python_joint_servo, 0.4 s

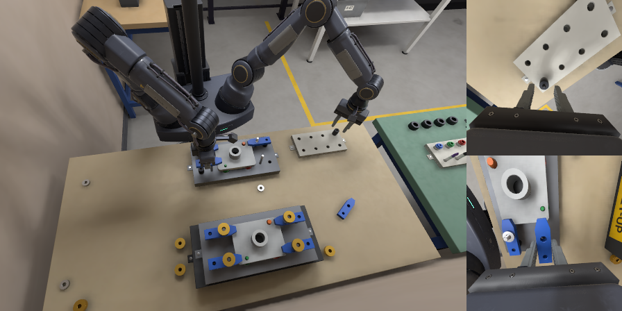R joints -22 24 7 109 -24 60 -39, 386 -76 109, 0 0 -100, 99 -15 0, 28. L joints 31 20 -11 90 -14 58 -88, 378 515 74, 0 0 -100, -80 -59 1, 40. Torso joints 513. Base. Camera 769 -155 833, -45 21 -87, 34 94 6
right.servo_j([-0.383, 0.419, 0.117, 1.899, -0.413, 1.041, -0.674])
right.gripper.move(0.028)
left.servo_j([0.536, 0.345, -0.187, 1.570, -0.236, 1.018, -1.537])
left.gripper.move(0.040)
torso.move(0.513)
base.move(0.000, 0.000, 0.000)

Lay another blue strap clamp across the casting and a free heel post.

right.servo_j([-0.379, 0.433, 0.112, 1.915, -0.422, 1.011, -0.667])
right.gripper.move(0.000)
left.servo_j([0.542, 0.359, -0.188, 1.582, -0.235, 0.991, -1.538])
base.move(0.000, 0.000, 0.001)
